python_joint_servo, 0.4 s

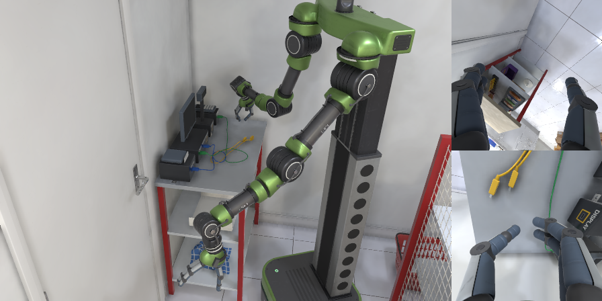R joints 69 14 83 -31 -104 -64, 215 -686 980, 15 -15 -98, 98 -11 17, 20, tips 0 -19 145, 12 18 147, -12 18 147. L joints 18 42 31 -12 -84 -12, 688 442 951, 45 16 -88, -89 4 -45, 126, tips 0 75 145, 12 -74 147, -12 -74 147. Torso joints 824. Base. Camera 838 1429 2116, -20 -83 -53, -97 24 0
right.servo_j([1.205, 0.239, 1.441, -0.534, -1.807, -1.125])
right.gripper.move(0.020)
right.move_thumb(0.000, -0.019, 0.145)
right.move_index(0.012, 0.018, 0.147)
right.move_middle(-0.012, 0.018, 0.147)
left.servo_j([0.310, 0.734, 0.548, -0.216, -1.462, -0.209])
left.gripper.move(0.126)
left.move_thumb(0.000, 0.075, 0.145)
left.move_index(0.012, -0.074, 0.147)
left.move_middle(-0.012, -0.074, 0.147)
torso.move(0.824)
base.move(0.000, 0.000, 0.000)

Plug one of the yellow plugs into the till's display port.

right.servo_j([1.380, 0.037, 1.641, -0.260, -1.874, -0.770])
right.gripper.move(0.021)
right.move_thumb(0.000, -0.020, 0.146)
left.servo_j([0.310, 0.735, 0.547, -0.216, -1.461, -0.209])
